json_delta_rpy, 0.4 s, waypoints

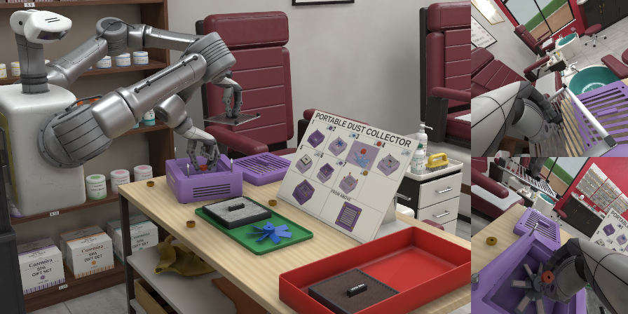R 573 77 84, 0 0 -100, 97 -24 0, 20, tips 16 33 134, 25 68 135, 7 69 135, -11 47 60. L 780 219 203, 0 0 -100, -94 -34 0, 7, tips 16 -37 134, 25 -60 135, 7 -60 134, -11 -47 60. Base. Camera -277 -1427 669, 52 80 -31, 84 -55 -1

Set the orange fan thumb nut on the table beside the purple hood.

{"right": {"position": {"x": 13.8, "y": -10.8, "z": 30.4}, "rotation": {"roll": -0.1, "pitch": 0.0, "yaw": -0.1}, "grip": 0.05, "thumb": {"thumb_x": 0.0, "thumb_y": 8.0, "thumb_z": -2.2}, "index": {"index_x": 0.0, "index_y": -3.0, "index_z": -1.0}, "middle": {"middle_x": 0.0, "middle_y": -4.0, "middle_z": -1.0}, "ring": {"ring_x": 0.0, "ring_y": -0.9, "ring_z": -0.3}}, "left": {"position": {"x": -0.2, "y": -0.1, "z": 0.6}, "grip": 0.00, "thumb": {"thumb_x": -6.0, "thumb_y": -19.9, "thumb_z": -7.0}, "index": {"index_x": -1.6, "index_y": 8.0, "index_z": -3.0}, "middle": {"middle_x": -1.0, "middle_y": 9.2, "middle_z": -4.4}, "ring": {"ring_x": 0.0, "ring_y": 0.6, "ring_z": 0.1}}, "base": {"forward": 0.1, "left": 0.2, "turn_left": 0.1}}
